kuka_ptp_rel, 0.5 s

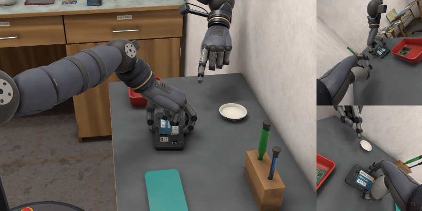R joints 24 25 -65 94 -2 -65 67, 477 -71 897, 1 0 -100, 100 3 1, 64, tips 15 7 124, 24 86 125, 7 86 126, -10 43 56, -22 42 51. L joints 59 16 -93 27 -30 69 64, 571 100 939, -4 -34 -94, 12 93 -34, 0, tips 32 -78 94, 29 -110 121, 5 -41 64, -10 -38 59, -22 -37 55. Torso joints 920. Base. Camera 509 -868 1489, -6 83 -56, 100 7 -1

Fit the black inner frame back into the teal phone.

R: PTP_REL {A1 -0.42, A2 2.01, A3 -0.16, A4 1.39, A5 1.06, A6 2.18, A7 -1.09}
R: GRIP(49.0)
R: SET_thumb({thumb_x 1.8, thumb_y 0.0, thumb_z 0.2})
L: PTP_REL {A1 0.00, A2 -0.03, A3 0.00, A4 -0.06, A5 0.01, A6 0.03, A7 -0.02}
